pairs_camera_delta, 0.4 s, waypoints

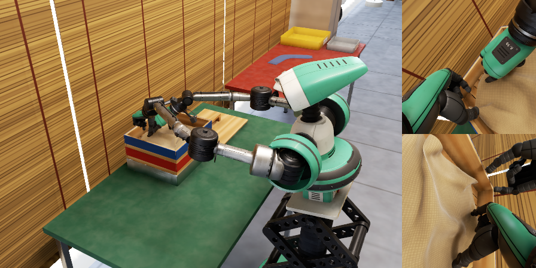R -194 -13 1885, -29 54 79, -81 30 -50, 72, tips 15 -12 123, 15 105 124, 6 43 74, -10 40 66, -22 39 59. L -239 -16 1756, -4 82 57, 57 49 -66, 22, tips 15 -21 124, 15 -73 125, 6 -43 74, -10 -40 66, -22 -39 60. Base. Camera 1095, -1 -86 -51

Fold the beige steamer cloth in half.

R: position x=+1 y=+8 z=+4 grip=+1 thumb thumb_x=+0 thumb_y=+0 thumb_z=+0 index index_x=+0 index_y=+0 index_z=+0 middle middle_x=+0 middle_y=+0 middle_z=+0 ring ring_x=+0 ring_y=+0 ring_z=-1 little little_x=+0 little_y=+0 little_z=+0 | L: position x=+0 y=+0 z=+0 grip=+1 thumb thumb_x=+0 thumb_y=+0 thumb_z=+0 index index_x=-1 index_y=-1 index_z=+0 middle middle_x=+0 middle_y=+0 middle_z=+0 ring ring_x=+0 ring_y=+0 ring_z=+0 little little_x=+0 little_y=+0 little_z=+0 | base forward=+0 left=+0 turn_left=+0.0
